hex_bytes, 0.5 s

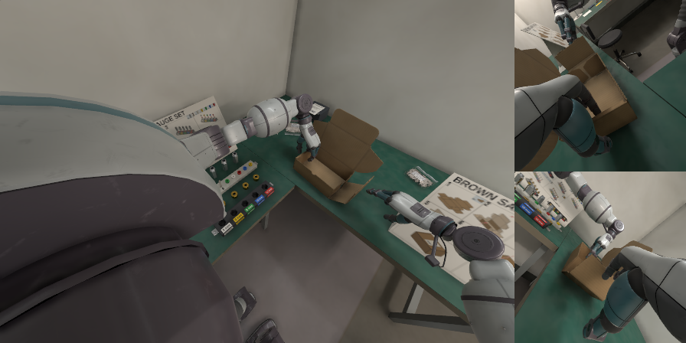R 476 607 305, -4 85 53, -54 -46 70, 67, tips 22 -2 153, 22 116 155, 9 54 93. L 247 654 609, -1 100 3, -63 -3 78, 29, tips 21 -24 153, 22 -92 155, 9 -54 92. Base. Camera 1514, 0 79 61, 100 0 0

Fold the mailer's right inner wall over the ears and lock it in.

8C3ABFA525247FF8D89288028748047FD789808800800800800800800800800800C11800800800800800800800800800800800800
